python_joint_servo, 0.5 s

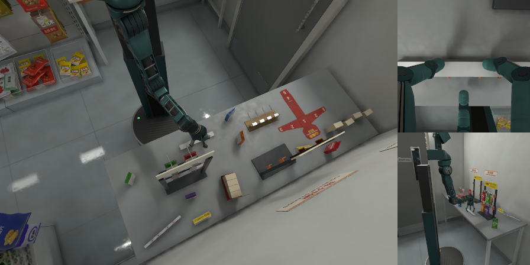R joints -28 7 86 31 -67 127, 401 230 32, 0 1 -100, -26 -97 -1, 68, tips 0 -43 152, 36 21 153, -36 21 153. Torso joints 801. Base. Camera 783 85 1226, -33 13 -94, 19 98 7
arm.servo_j([-0.487, 0.131, 1.499, 0.542, -1.163, 2.224])
arm.gripper.move(0.068)
arm.move_thumb(0.000, -0.043, 0.152)
arm.move_index(0.036, 0.021, 0.153)
arm.move_middle(-0.036, 0.021, 0.153)
torso.move(0.801)
base.move(0.000, 0.000, 0.000)

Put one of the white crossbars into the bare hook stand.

arm.servo_j([-0.485, 0.175, 1.422, 0.542, -1.136, 2.203])
arm.move_thumb(0.000, -0.043, 0.153)
arm.move_index(0.036, 0.022, 0.153)
arm.move_middle(-0.036, 0.022, 0.153)
